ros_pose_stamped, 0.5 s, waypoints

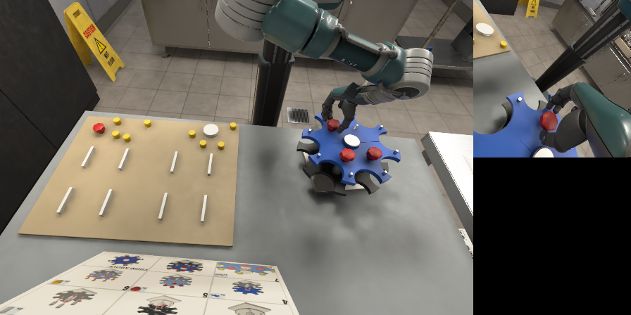R 407 4 157, 9 1 -100, -98 -16 -9, 39, tips 15 20 124, 24 73 126, 6 74 126, -10 41 66, -21 39 59. Base. Camera 808 -357 611, -58 13 -81, 17 98 4
pose: {position: {x: 0.4069, y: 0.0042, z: 0.1573}, orientation: {x: -0.762, y: 0.646, z: -0.029, w: 0.034}}
gripper: {position: 0.0387}
thumb: {thumb_x: 0.0149, thumb_y: 0.0200, thumb_z: 0.1244}
index: {index_x: 0.0240, index_y: 0.0734, index_z: 0.1258}
middle: {middle_x: 0.0059, middle_y: 0.0741, middle_z: 0.1258}
ring: {ring_x: -0.0096, ring_y: 0.0405, ring_z: 0.0658}
little: {little_x: -0.0215, little_y: 0.0392, little_z: 0.0594}
base: {forward: 0.0000, left: 0.0000, turn_left: 0.000}

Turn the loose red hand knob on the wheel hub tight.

pose: {position: {x: 0.4071, y: 0.0042, z: 0.1569}, orientation: {x: -0.758, y: 0.650, z: -0.030, w: 0.033}}
gripper: {position: 0.0154}
thumb: {thumb_x: 0.0150, thumb_y: 0.0217, thumb_z: 0.1245}
index: {index_x: 0.0240, index_y: 0.0618, index_z: 0.1259}
middle: {middle_x: 0.0059, middle_y: 0.0638, middle_z: 0.1259}
ring: {ring_x: -0.0096, ring_y: 0.0406, ring_z: 0.0659}
little: {little_x: -0.0209, little_y: 0.0395, little_z: 0.0586}
base: {forward: -0.0001, left: -0.0001, turn_left: 0.000}
